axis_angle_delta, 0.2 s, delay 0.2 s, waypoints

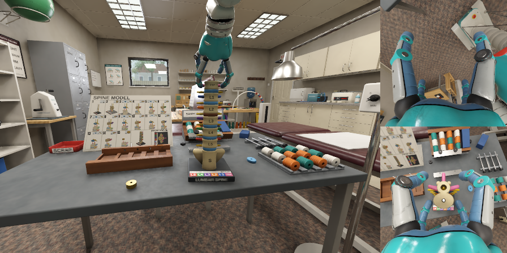R 539 -302 312, 66 -32 -68, -74 -43 -51, 77, tips 0 -45 123, 45 0 123, 0 45 123, -45 0 123. L 361 259 308, 0 0 -100, 0 -100 0, 126, tips 0 73 123, 73 0 123, 0 -73 123, -73 0 123. Base. Head -27 11. Camera 161 -42 248, 88 -44 -19, -45 -89 0

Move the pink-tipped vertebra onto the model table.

right position: 0.0 0.0 -0.4; rotation: -0.27 -0.73 0.63 0.8; gripper: 5.1; thumb: 0.0 1.5 0.0; index: -1.4 0.0 0.0; middle: 0.0 -1.4 0.0; ring: 1.4 0.0 0.0
left position: 0.0 -0.1 0.0
base: 0.1 0.0 0.0
head: 0.0 0.9
